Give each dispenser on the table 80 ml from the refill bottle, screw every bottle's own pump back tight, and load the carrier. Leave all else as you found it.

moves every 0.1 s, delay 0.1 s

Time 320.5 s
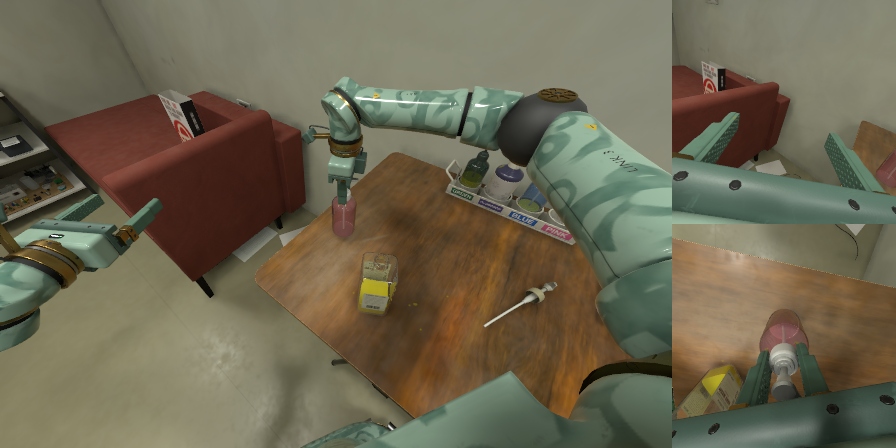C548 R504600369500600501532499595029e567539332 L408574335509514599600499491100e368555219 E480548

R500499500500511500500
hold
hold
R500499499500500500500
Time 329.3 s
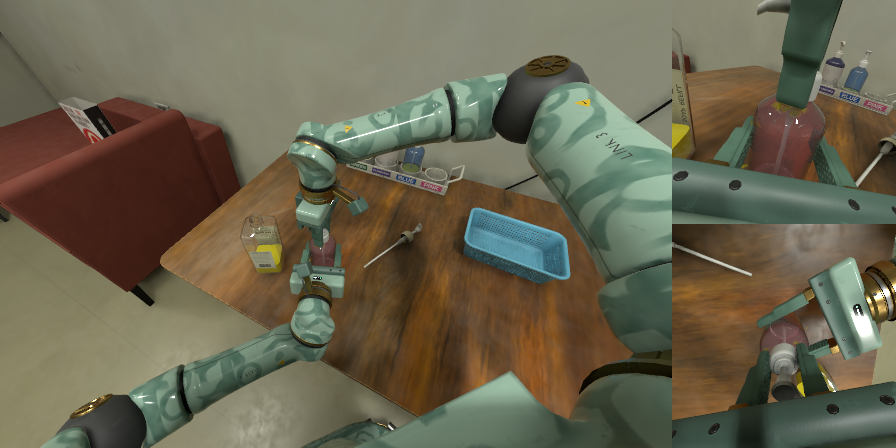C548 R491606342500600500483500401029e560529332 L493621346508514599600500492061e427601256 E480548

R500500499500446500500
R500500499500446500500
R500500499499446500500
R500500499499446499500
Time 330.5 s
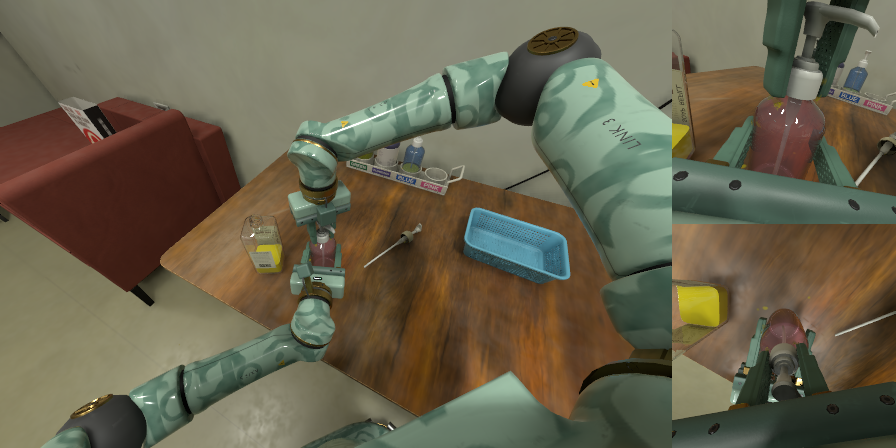C548 R491606342500600500588500547032e557524331 L493621346508513599600501491061e427601256 E480548

R500499501500498500523
R500499500
hold
hold
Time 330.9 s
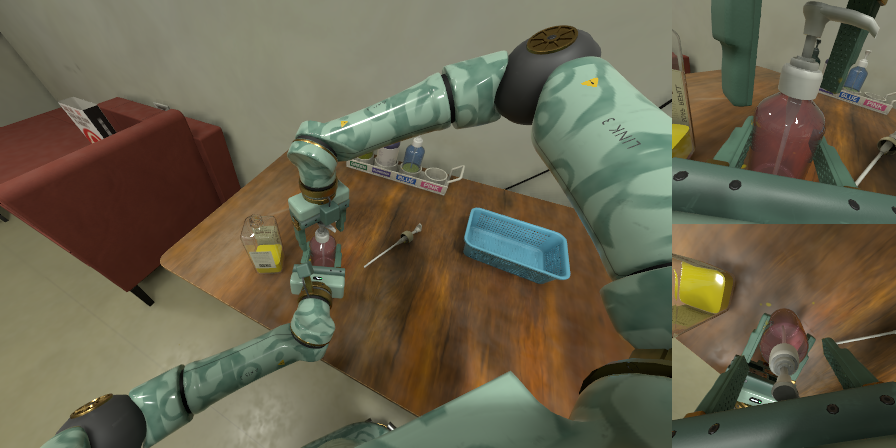C548 R491606342500600500582500557086e557523331 L493621346509514599600501491061e427601256 E480548

hold
R500500500500523499500
R500500500501546499500
R500499500501556500500e501500500
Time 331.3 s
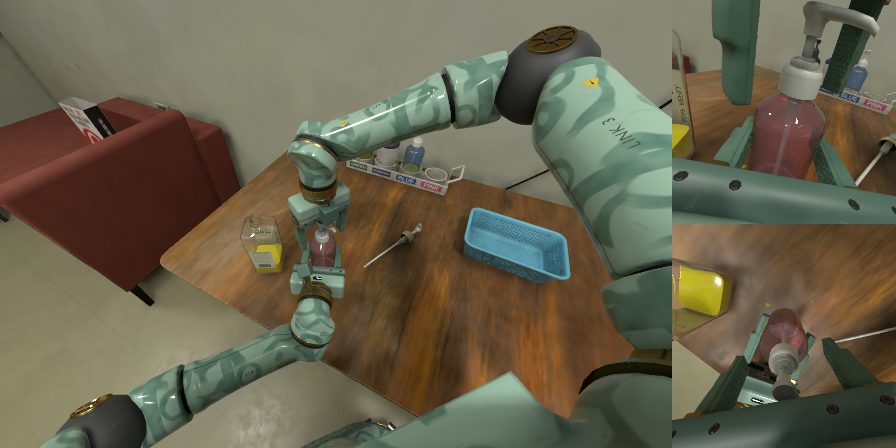C548 R491606342500600500588500547086e557524331 L493621346509514599600501491061e427601256 E480548

R500499499500556500500
R500500499500557500500
R500500500500557500500
R500500500501557500500
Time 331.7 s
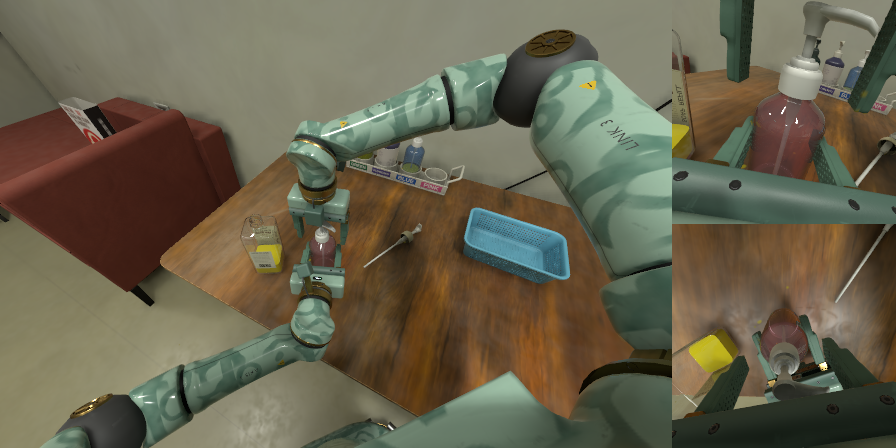C548 R491606342500600500591500458086e558525331 L493621346509514599600501491061e427601256 E480548

R500499500501557500500
R500500499500557500500
R500500499500557500500
R500500500500557499500
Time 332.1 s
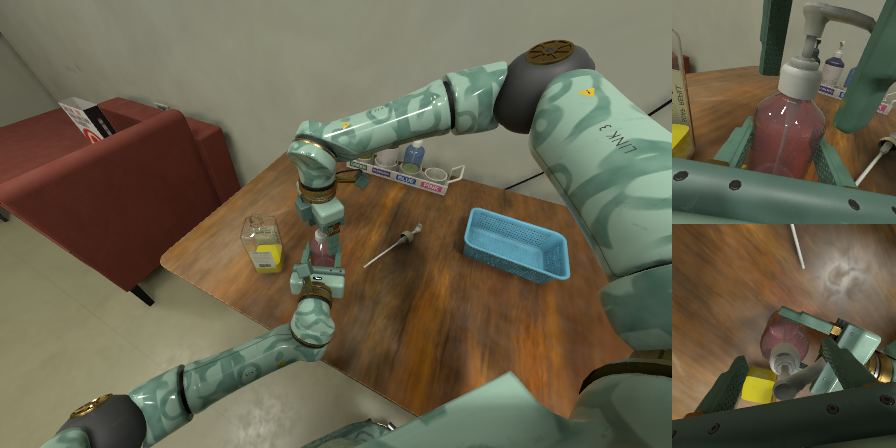C548 R491606342500600500540500408086e559527331 L493621346509513599600501491061e427601256 E480548

R500499500501556499500
R500499500501556500500
R501500499501557500500
R500500499500557500500
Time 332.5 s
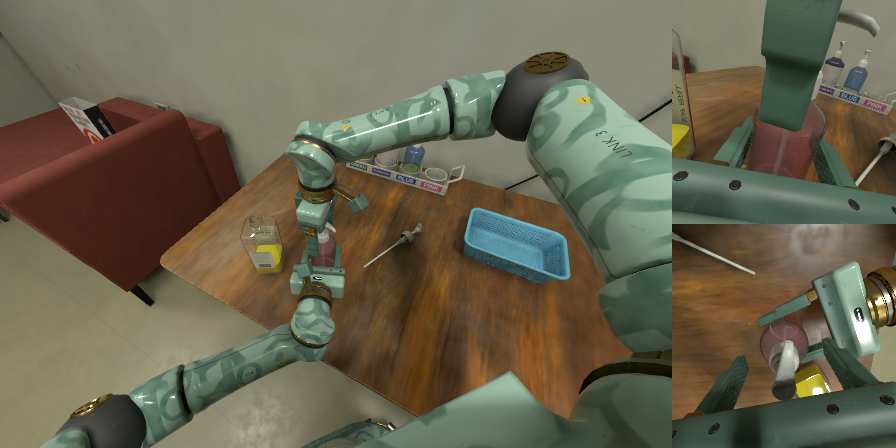C548 R491606342500600500451500413086e560530332 L493621346509513599600501491061e427601256 E480548

R500500499500557500500
R500500500500557500500
R500499500501557500500
R500500500501557499500
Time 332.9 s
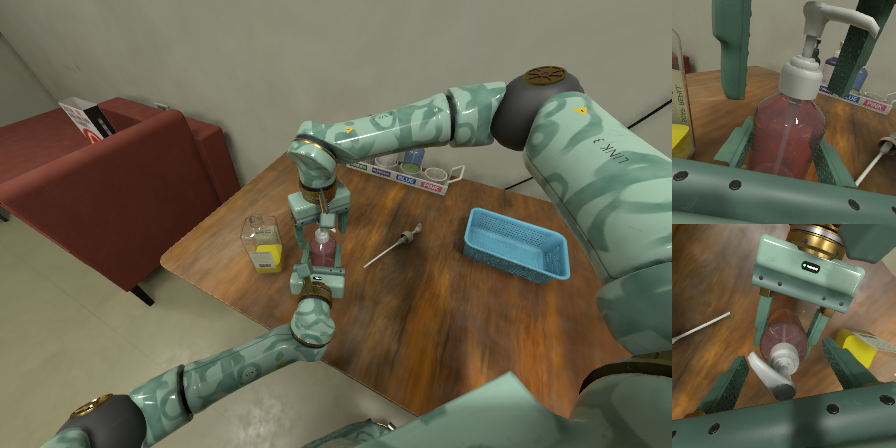C548 R491606342500600500403500478086e561534332 L493621346509513599600501491061e427601256 E480548

R500500500500556499500
R500500499500556500500e501506500
R500499500501557500500
R500499500501557500500
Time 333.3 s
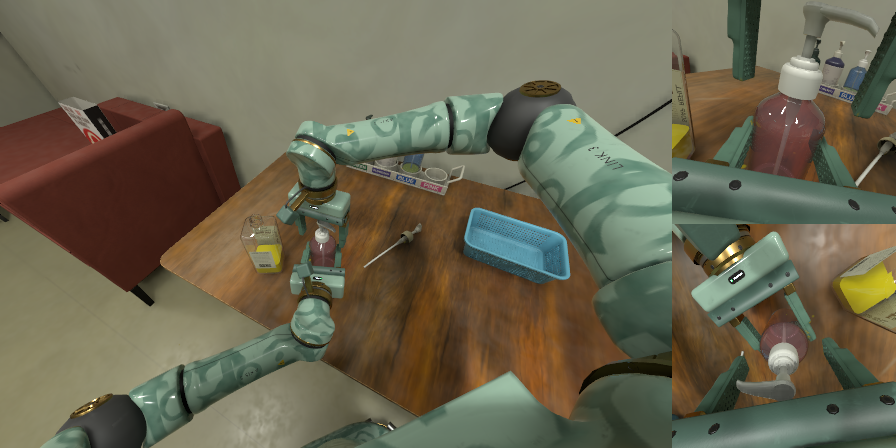C548 R491606342500600500412500547086e562537332 L493621346509514599600501491061e427601256 E480548

R500500499500557500500
R500500499500557500500
R500500499500553500500
R500500500500534500500
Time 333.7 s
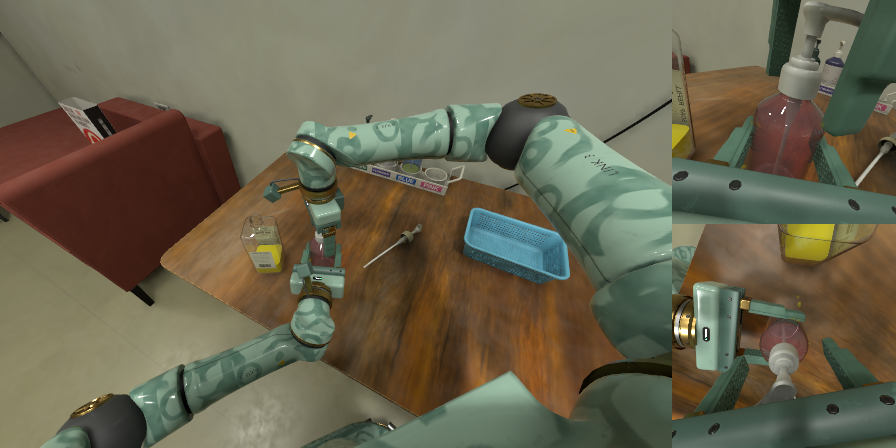C548 R491606342500600500476500597086e562541332 L493621346509514599600501491061e427601256 E480548

R500500500500513500500
hold
R500499500500500500460
R500499500500499500460
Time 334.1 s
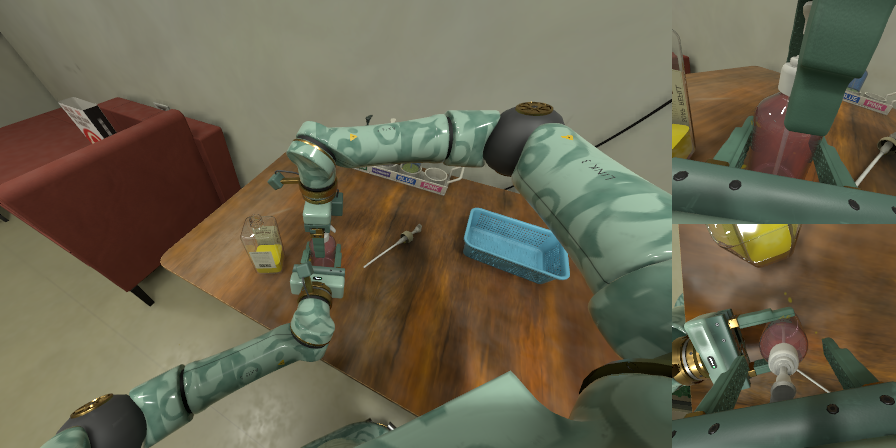C548 R491607342500600500506500600086e563543332 L493621346509513599600501491061e427601256 E480548

R500499500500499500460
R500500499500500500471
hold
hold
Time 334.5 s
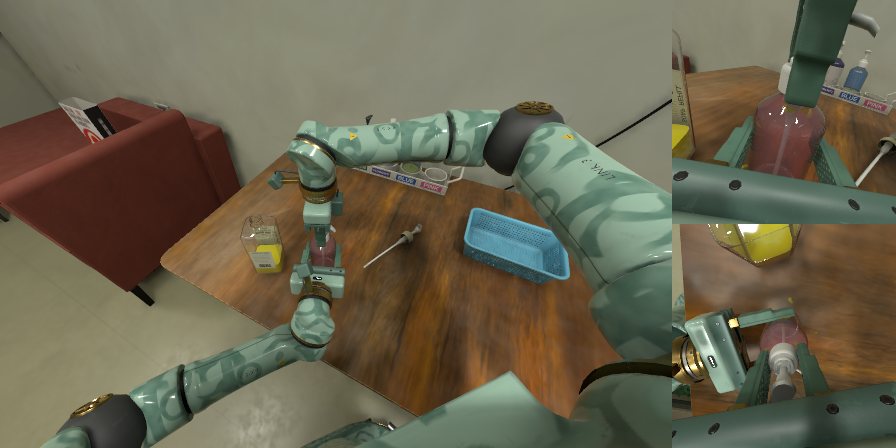C548 R491606342500600500506500600030e563542332 L493621346508513599600501491061e427601256 E480548

hold
hold
hold
hold
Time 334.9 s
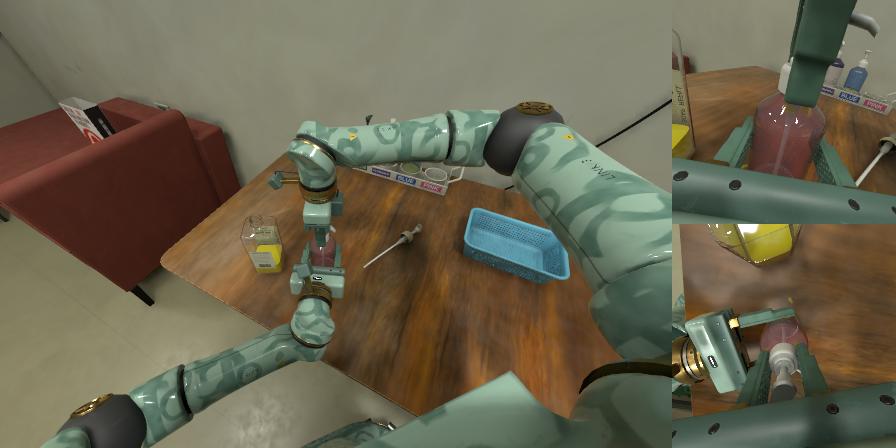C548 R491606342500600500506500600030e563542332 L493621346509513599600501491061e427601256 E480548

hold
hold
R499501500500477500500
R499500500500454500500
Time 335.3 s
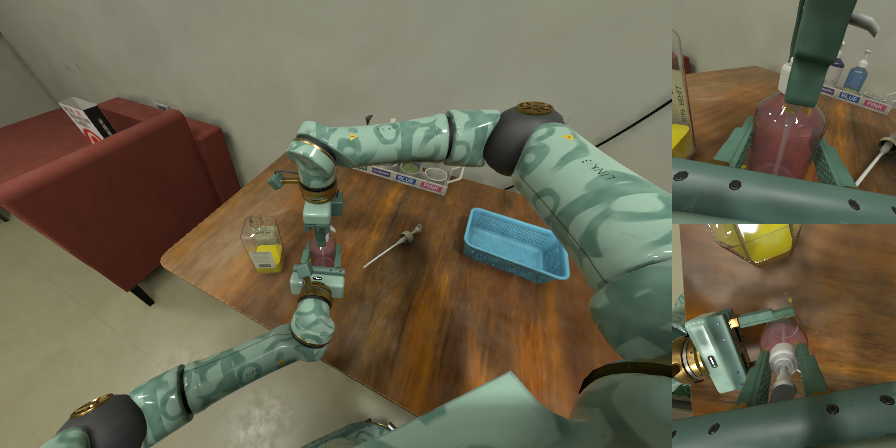C548 R491606342500600500506500600030e563542332 L493621346509513599600501491061e427601256 E480548

R500500499500443500500
R500500499500442500500
R500500499500443500500
R500500500499443500500
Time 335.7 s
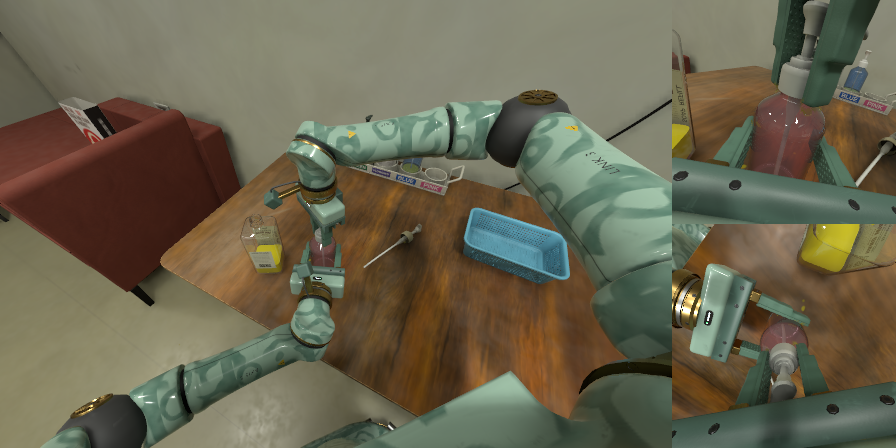C548 R491606342500600501430500571030e562538332 L493621346508513599600500491061e427601256 E480548

R500500500499443500500
R500501499499443500500
R500501499499443500500
R500501499499443500500
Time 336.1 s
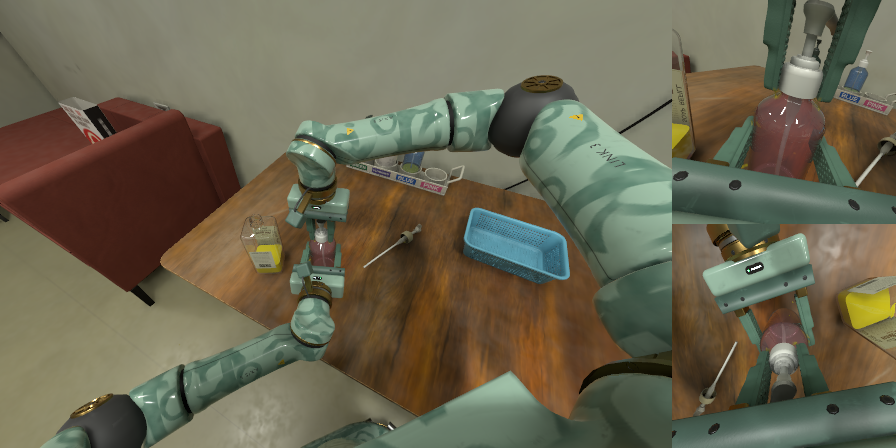C548 R491606342500600500400500507030e561535332 L492621346508514599600500491061e427601256 E480548

R500501499499443500500
R500501499499442500500
R500501499499442500500
R500501499499443500500
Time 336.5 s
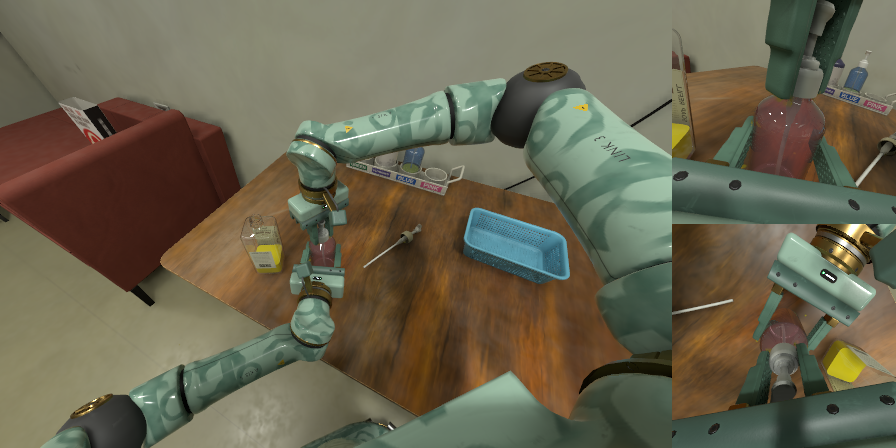C548 R491606342500600501428500431030e560531332 L492621346508514599600500492061e427601256 E480548

R500501499499443500500
R500501499499443500500
R500501499499443499500
R500501499500442499500
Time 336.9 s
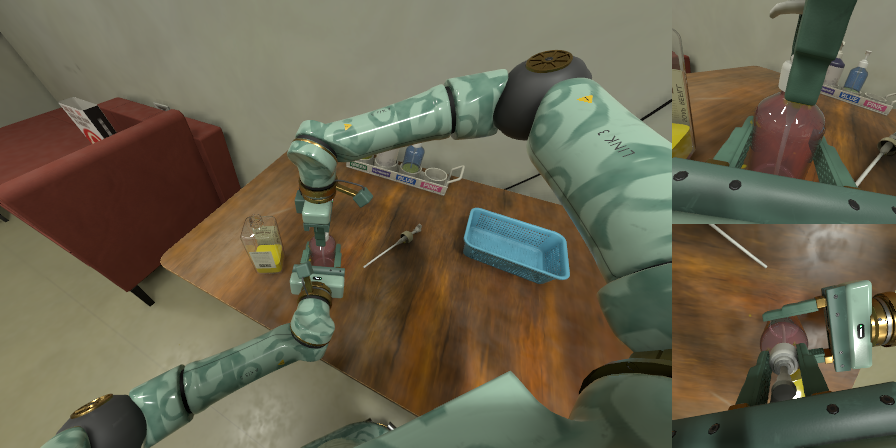C548 R491606342499600500501500400030e560528332 L492621346508513599600500491061e427601256 E480548

R500501499499443500500
R500501500499443500500
R500501500500443500500
R500501499500442500500
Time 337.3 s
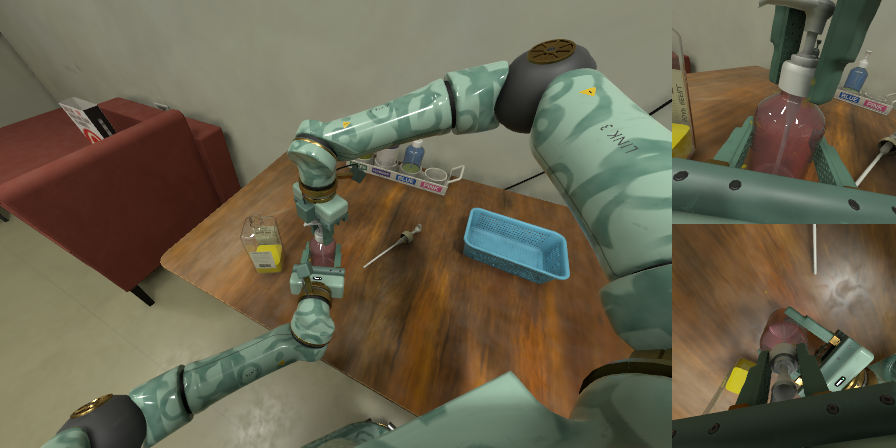C548 R491606342499600500575501433030e559526331 L492621346508513599600500492061e427601256 E480548

R500501499500443500500
R500500500500443499500
R500500500500443499500
R500500500499446500500
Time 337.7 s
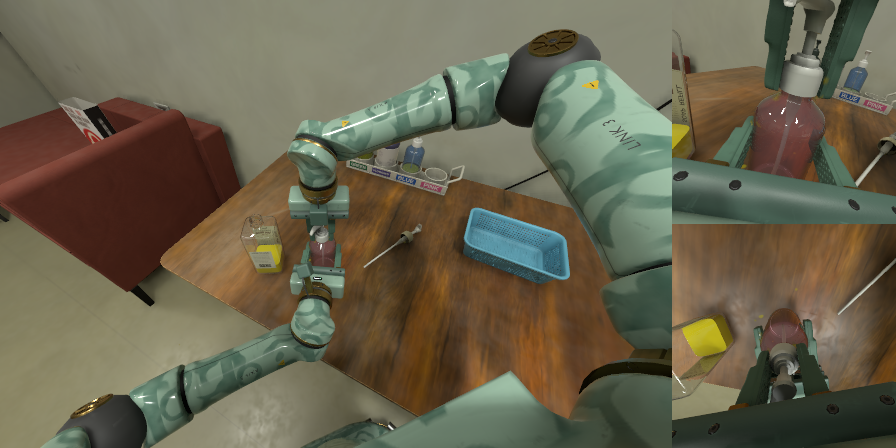C548 R491606342500600500598500521030e557523331 L493621346508513599600500491061e427601256 E480548

R501500499499466500500
R500500500500487500500
R500500500
hold
